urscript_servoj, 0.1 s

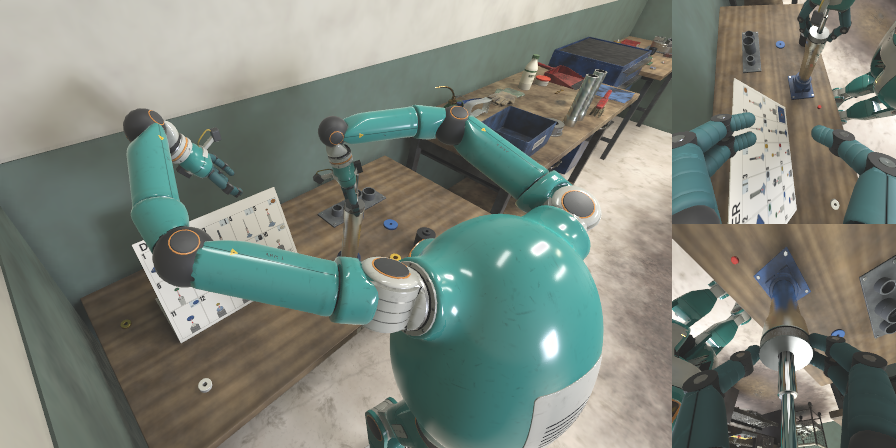R joints 121 17 -83 69 -69 104 -86, 424 64 300, -9 -28 -96, 95 -31 0, 50, tips 0 -33 145, 12 34 146, -12 34 147. L joints 91 88 -60 69 -44 96 -162, 495 368 409, 4 -64 -77, -100 -8 1, 57, tips 0 37 136, 12 -37 137, -12 -37 137. Torso joints 464. Base. Camera -243 507 921, 65 -38 -66, -47 -88 5
servoj([2.1174, 0.2928, -1.4493, 1.1962, -1.2085, 1.8066, -1.4970]) # right
rq_move(154) # right
set_thumb([0.000, -0.033, 0.145]) # right
set_index([0.012, 0.034, 0.146]) # right
set_middle([-0.012, 0.034, 0.147]) # right
servoj([1.5841, 1.5301, -1.0408, 1.2125, -0.7630, 1.6815, -2.8347]) # left
rq_move(139) # left
set_thumb([0.000, 0.037, 0.136]) # left
set_index([0.012, -0.037, 0.137]) # left
set_middle([-0.012, -0.037, 0.137]) # left
set_torso([0.464])
set_base([0.000, 0.000, 0.0000])

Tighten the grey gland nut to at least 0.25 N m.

servoj([2.1027, 0.2956, -1.4566, 1.1255, -1.1291, 1.8111, -1.2107]) # right
rq_move(184) # right
set_thumb([0.000, -0.018, 0.142]) # right
set_index([0.012, 0.022, 0.144]) # right
set_middle([-0.012, 0.021, 0.144]) # right
servoj([1.5838, 1.5312, -1.0406, 1.2142, -0.7625, 1.6809, -2.8341]) # left
